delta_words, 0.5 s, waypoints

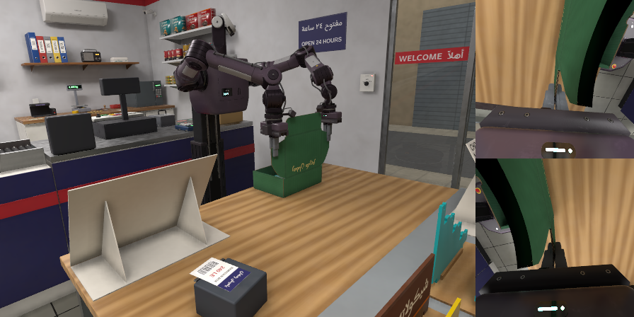R 129 294 1178, 0 100 0, 56 0 -83, 2. L 397 293 1409, 0 100 0, -72 0 70, 2. Base. Camera 493, -1 25 97, 100 5 0

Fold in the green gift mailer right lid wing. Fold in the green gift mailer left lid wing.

R left 11 up 1 away 37 cw 39 tipright 1 close 2 L left 37 down 1 away 17 tipnear 1 ccw 39 close 2
